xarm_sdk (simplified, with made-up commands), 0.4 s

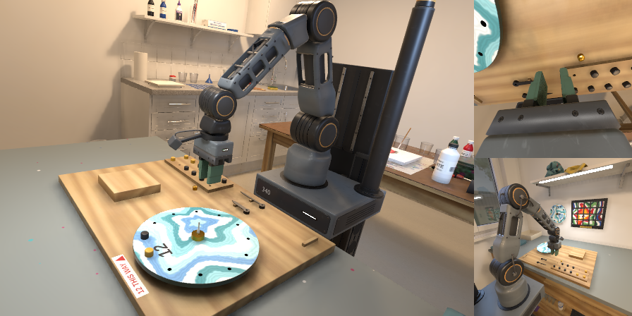R 420 -42 85, 0 0 -100, -1 -100 0, 26. Base. Camera 858 517 393, -64 -69 -33, -75 65 12
arm.set_servo_cartesian([420.2, -41.6, 84.8, -180.0, -0.1, -0.4])
arm.set_gripper_position(232)
base.move(0.0, 0.0, 0.0)

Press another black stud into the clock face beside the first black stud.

arm.set_servo_cartesian([343.2, -79.7, 76.7, -180.0, 0.1, -0.4])
